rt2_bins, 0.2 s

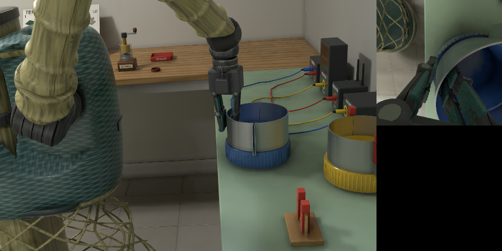R 516 -119 93, 1 0 -100, 97 -22 1, 18. Camera 516 -1275 537, -9 93 -36, 100 6 -8

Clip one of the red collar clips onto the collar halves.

0 129 128 135 128 128 127 178
